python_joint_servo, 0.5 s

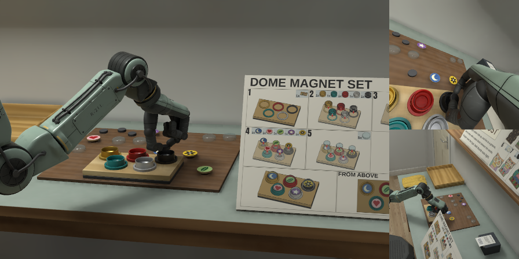R joints 34 8 113 4 -84 -6, 535 -262 60, 0 0 -100, 89 -45 0, 9, tips 22 36 129, 24 74 131, 8 54 76, -13 52 68. Torso joints 632. Base. Camera -882 -771 622, 90 28 -32, 28 -96 -3
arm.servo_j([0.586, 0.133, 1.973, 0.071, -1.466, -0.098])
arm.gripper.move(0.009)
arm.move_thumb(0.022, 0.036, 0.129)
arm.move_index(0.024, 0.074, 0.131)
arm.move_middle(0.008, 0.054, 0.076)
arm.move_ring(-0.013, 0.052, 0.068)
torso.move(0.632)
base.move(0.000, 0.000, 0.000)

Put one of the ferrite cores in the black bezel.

arm.servo_j([0.586, 0.126, 1.957, 0.071, -1.443, -0.099])
arm.gripper.move(0.012)
arm.move_thumb(0.022, 0.033, 0.129)
arm.move_index(0.023, 0.078, 0.131)
arm.move_middle(0.008, 0.054, 0.079)
arm.move_ring(-0.013, 0.051, 0.070)
